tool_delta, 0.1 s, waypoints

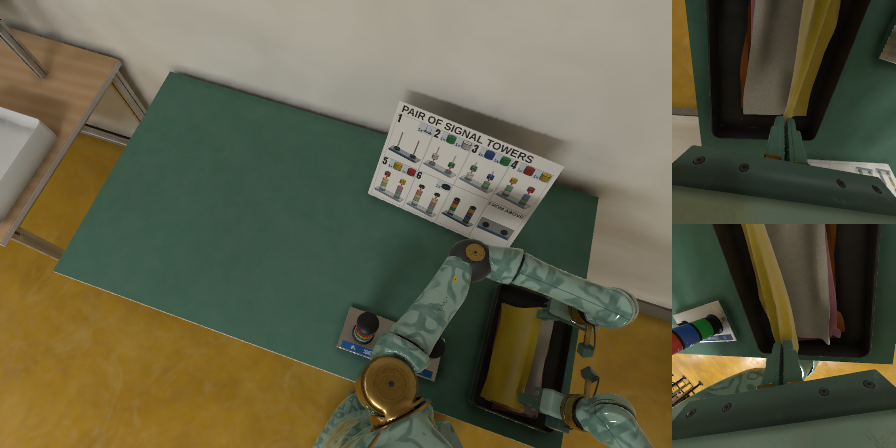R 431 1087 -22, -38 91 15, 86 41 -32, 2. L 505 1087 171, -22 97 8, -91 -24 35, 2. Base. Camera 2005, 0 94 35, 100 0 0

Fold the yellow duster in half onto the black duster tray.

R500507503502499500502 L499494503500499500501 B500500499
